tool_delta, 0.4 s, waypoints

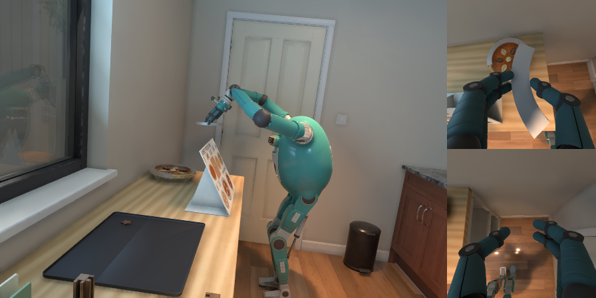R -37 160 2320, -55 84 5, 7 -2 100, 38, tips 0 -28 145, 12 27 147, -12 27 146. L -68 159 1842, -56 83 -2, 21 16 97, 27, tips 0 23 145, 12 -21 146, -12 -23 146. Base. Camera 496, 2 17 99, 99 -10 0

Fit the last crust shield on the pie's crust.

R501498500500500500501t500500500i500500500m500500500 L500498501500500500485t500494498i500503499m500507498 B493489483
